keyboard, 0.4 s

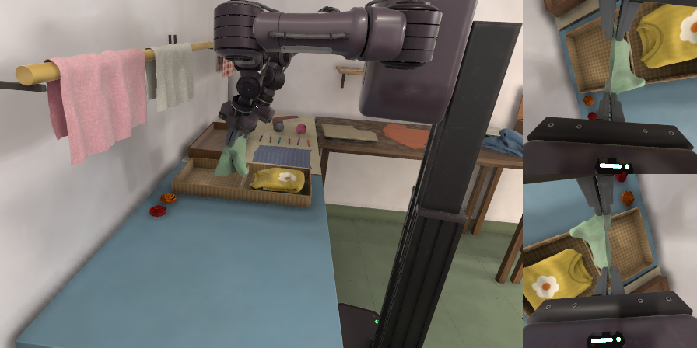R -36 344 1118, -39 92 -3, -85 -35 39, 5. L -79 343 1017, -26 93 26, 85 35 -39, 2. Base. Camera 547, 2 40 91, 100 -6 0

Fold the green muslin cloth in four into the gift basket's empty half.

R> a30 f3 w24 i2 q5 j6 z2 L> a22 f3 w20 i3 q5 j6 x1
